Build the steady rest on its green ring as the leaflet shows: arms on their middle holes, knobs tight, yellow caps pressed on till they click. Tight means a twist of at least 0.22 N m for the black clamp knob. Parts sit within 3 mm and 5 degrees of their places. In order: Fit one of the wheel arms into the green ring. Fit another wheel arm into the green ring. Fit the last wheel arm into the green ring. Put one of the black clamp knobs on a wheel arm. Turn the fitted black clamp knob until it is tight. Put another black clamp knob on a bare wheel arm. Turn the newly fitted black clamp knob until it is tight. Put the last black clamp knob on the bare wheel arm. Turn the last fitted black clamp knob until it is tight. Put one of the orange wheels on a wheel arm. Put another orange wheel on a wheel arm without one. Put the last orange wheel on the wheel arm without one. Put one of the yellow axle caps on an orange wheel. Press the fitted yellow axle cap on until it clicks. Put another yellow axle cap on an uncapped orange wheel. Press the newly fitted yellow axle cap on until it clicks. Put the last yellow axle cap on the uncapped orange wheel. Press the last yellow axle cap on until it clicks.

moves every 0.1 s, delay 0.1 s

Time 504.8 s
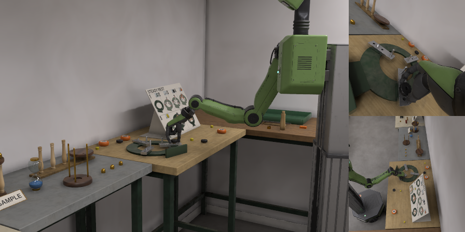C511 R500627750500600500403500524007t497531624i533562625m507544569r490542562e596593739

Rt513508500i492488497
Ri492489496
Rt514508499i492489496
Rt514510498i492488495
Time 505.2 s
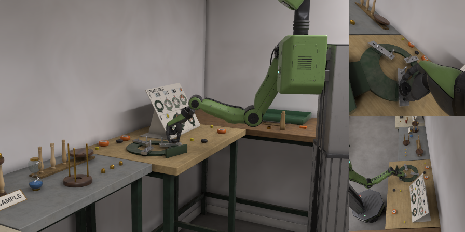C511 R500627750500600500403500524007t500531625i530562626m507544569r490542562e596593739

Rt515511497i492488495
Rt515512496i492487495
Rt514514496i492486495
Rt513515496
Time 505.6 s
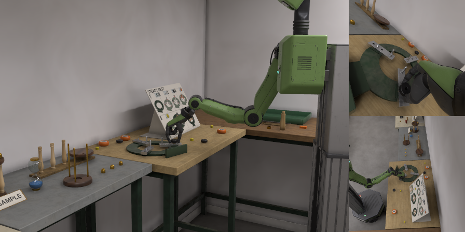C511 R500627750500600500403500524013t505527625i525565626m507544569r490542562e596593739

Ri497485495
Rt504498500i498502500
Rt502495500i499505500
Rt500495500i501504500
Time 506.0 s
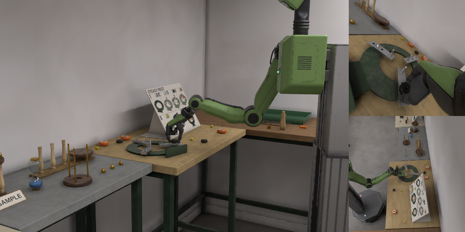C511 R500627750500600500403500524017t514524625i515568626m507544569r490542562e596593739

Rt493498500i507502500
Rt486503500i514497500
Rt482508500i516493500
Rt487509499i512491499
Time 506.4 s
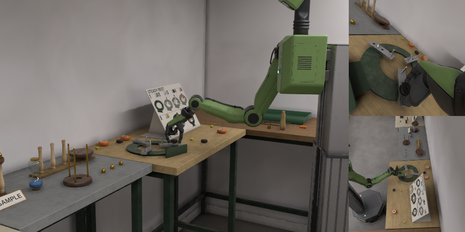C511 R500627750500600500403500524022t508520625i522571626m507544569r490542562e596593739

Rt497511500i503490499
Rt507514499i495487497
Rt512515499i491485496
Rt513509500i492488497
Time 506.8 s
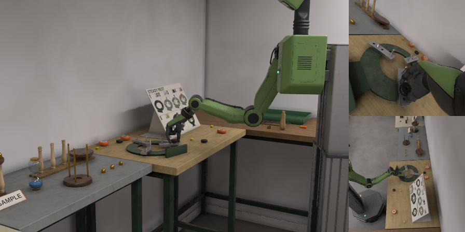C511 R500627750500600500403500524008t497530625i533562625m507544569r490542562e596593739

R500500500
Rt513509499i492488496
Rt513510498i492488495
Rt514511497i492488495
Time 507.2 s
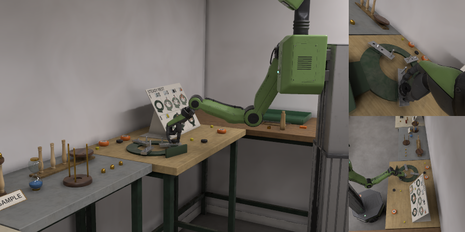C511 R500627750500600500403500524009t501530625i529562626m507544569r490542562e596593739

Rt514512496i492487494
Rt515513496i493487495
Rt514515496i494486495
R501500500
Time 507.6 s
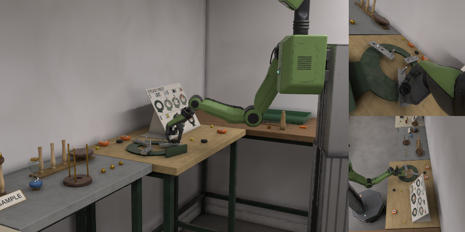C511 R500627750500600500403500524014t506526624i521566626m507544569r490542562e596593739

Rt505499500i496501500
Rt504496500i498504500
Rt502495500i499504500
Rt497497500i504503500
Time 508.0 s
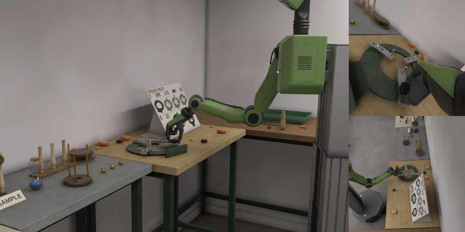C511 R500627750500600500403500524019t513523625i515569626m507544569r490542562e596593739

Rt488501500i511499500
Rt483506500i516495500
Rt484509499i515492500
Rt493510499i508491499
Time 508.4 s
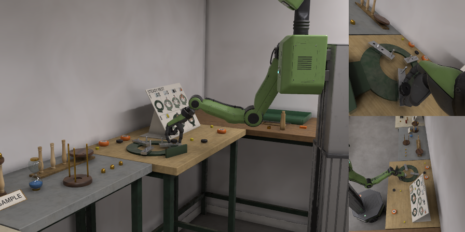C511 R501627750500600500403500524020t504522625i525570626m507544569r490542562e596593739

Rt503513499i498488498
Rt511515499i492485496
Rt514510500
Ri493488496
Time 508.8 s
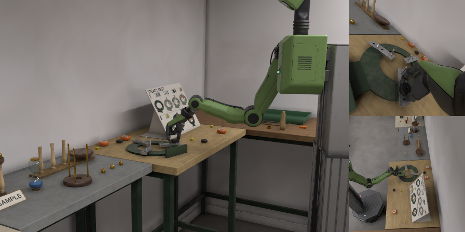C511 R500627750500600500403500524004t498533624i532561625m507544569r490542562e596593739

Ri492489496
Rt513508498i491488495
Rt514509497i491488495
Rt515511497i492488495
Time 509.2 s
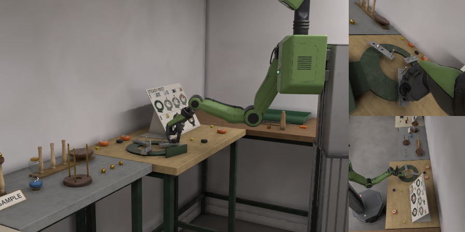C511 R500627750500600500403500524008t501530625i529563626m507544569r490542562e596593739

Rt514512496i492487495
Rt514514496i493486495
Ri494485495
Rt506499500i495500500
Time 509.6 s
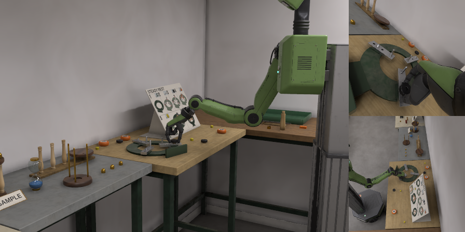C511 R500627750500600500403500524015t507526625i521567626m507544569r490542562e596593739

Rt503497500i498502500
Rt502495500i500504500
Rt499497500i503503500
Rt491499500i508501500
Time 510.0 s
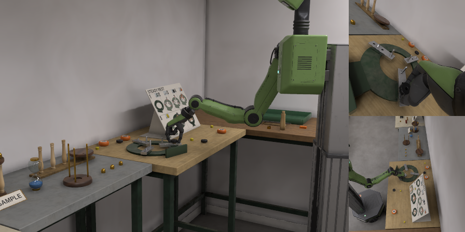C511 R500627750500600500403500524020t514522625i515570626m507544569r490542562e596593739

Rt484504500i514497500
Rt482508500i516493500
Rt489510499i511491499
Rt499512500i502489499
